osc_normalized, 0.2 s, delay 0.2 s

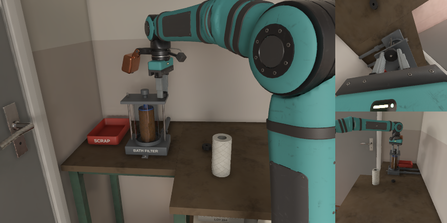R 697 -86 227, 0 0 -100, -59 81 0, 32. Camera -50 324 469, 81 -47 -35, -51 -86 -4

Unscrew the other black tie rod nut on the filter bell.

[-0.001, 0.001, 0.001, 0.000, 0.000, 0.663, 1.00]
